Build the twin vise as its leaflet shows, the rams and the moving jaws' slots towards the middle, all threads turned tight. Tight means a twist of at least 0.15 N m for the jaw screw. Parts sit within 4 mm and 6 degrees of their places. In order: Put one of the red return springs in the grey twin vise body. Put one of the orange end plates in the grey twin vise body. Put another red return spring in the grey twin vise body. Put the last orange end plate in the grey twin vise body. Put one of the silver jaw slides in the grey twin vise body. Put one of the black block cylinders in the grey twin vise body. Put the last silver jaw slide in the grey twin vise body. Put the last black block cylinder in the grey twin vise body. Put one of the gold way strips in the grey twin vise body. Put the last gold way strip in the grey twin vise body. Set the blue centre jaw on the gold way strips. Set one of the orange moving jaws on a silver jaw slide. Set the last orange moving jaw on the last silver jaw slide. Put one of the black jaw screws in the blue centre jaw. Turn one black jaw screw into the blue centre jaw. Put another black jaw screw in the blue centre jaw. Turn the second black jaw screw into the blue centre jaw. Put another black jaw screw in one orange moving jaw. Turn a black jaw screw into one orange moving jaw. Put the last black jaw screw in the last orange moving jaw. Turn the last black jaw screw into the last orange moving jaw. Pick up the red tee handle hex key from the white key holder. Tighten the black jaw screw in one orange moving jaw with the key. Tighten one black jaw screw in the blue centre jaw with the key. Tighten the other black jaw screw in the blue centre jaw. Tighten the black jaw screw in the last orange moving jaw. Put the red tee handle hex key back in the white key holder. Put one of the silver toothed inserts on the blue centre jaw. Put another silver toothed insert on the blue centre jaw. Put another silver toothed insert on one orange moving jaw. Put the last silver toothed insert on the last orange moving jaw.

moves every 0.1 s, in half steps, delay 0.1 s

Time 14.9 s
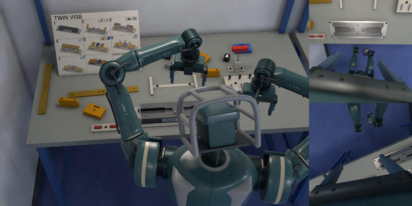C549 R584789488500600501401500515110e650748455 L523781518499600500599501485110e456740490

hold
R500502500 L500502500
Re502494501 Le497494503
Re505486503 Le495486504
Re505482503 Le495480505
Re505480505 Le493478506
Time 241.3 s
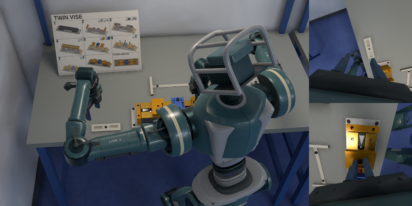C549 R540835540500600501537501407018e605783579 L428814507500600500542500591061e427774435

hold
R500500500500550500488
R500500500500600500500e502496501
R500500500500618500500
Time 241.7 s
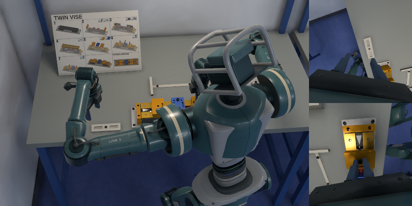C549 R540835540500600500502500400013e605782579 L428814507500600500542500591061e427774435

R500500500500620500500
R500500500500620500500
R500500500500620500500
R500500500502620499500
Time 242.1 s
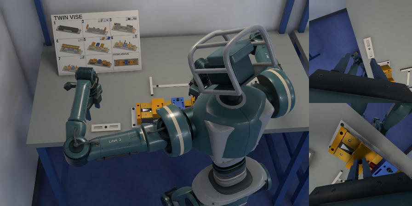C549 R540835540500600500423500436012e605784579 L428814507500600500542500591061e427774435

R500500500502620499500
R500500500500620500500
R500500500500620500500
R499500498500620500500
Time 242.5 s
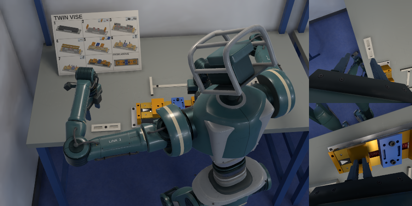C549 R540835540500600500402500521012e605786579 L428814508500600500542500591061e427774435

R499500498502618501500
R498500499502618501500
R498500501500620500500e500502500
R498500501500620500500
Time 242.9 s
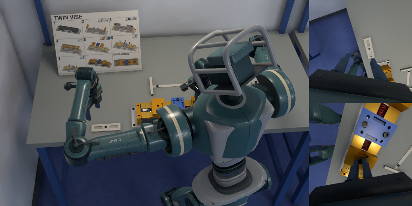C549 R540835540500600500455500589012e605787579 L428814507500600500542500591061e427774435

R498500501501620502500
R498500501502620501500
R498500501502620501500
R498500501500620500500
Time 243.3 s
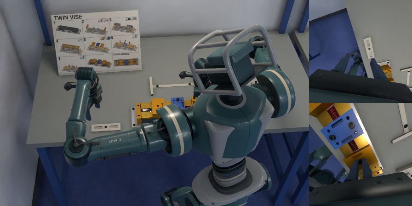C549 R540835540500600500542500591012e605789578 L428814507500600500542500591061e427774435

R498500501500620500500
R498500501502620499500
R498500501502620499500
R498500501502620501500e500504500
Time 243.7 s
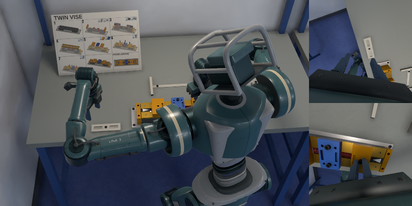C549 R540835540500600500597500524012e605792578 L428814507500600500542500591061e427774435

R498500501502618501500
R500500500500618500500
R500500500500612500500
R500500500500572500500
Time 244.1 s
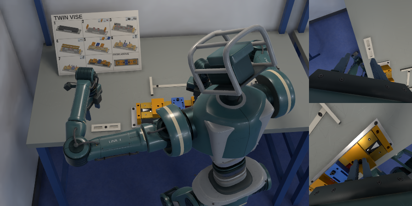C549 R540835540500600500581500441012e604793578 L428814507500600500542500591061e427774435

hold
hold
hold
R500500500500500500511
hold
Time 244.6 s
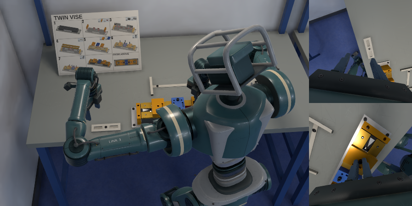C549 R540835540500600500574500433012e604794577 L428814507500600500542500591061e427774435

hold
hold
R500498500
hold
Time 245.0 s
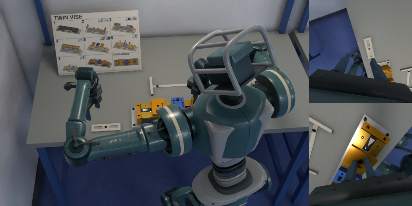C549 R540835540500600500574500433023e604794577 L428814507500600500542500591061e427774435

R501482502
R505456503500496500500e505454509
R528452517500488500500e534440510
R563472543500476500500e583464500
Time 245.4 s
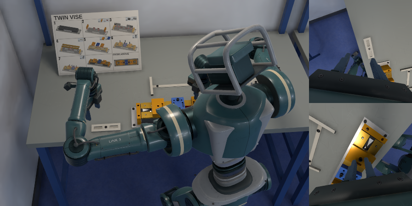C549 R541829541500600501575501434023e605789578 L428814508500600500542500591061e427774435

R590494558500466500500e625492489
R600508564500458500500e636496474
R600514564499452498500
R598516565499448498500
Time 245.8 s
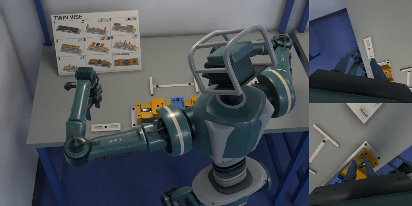C549 R563828555500600500592500461023e636785574 L428814507500600500542500591061e427774435

R601516566500446500500
R601516566500446500500
R601514566499446498500
R598514565499444498500
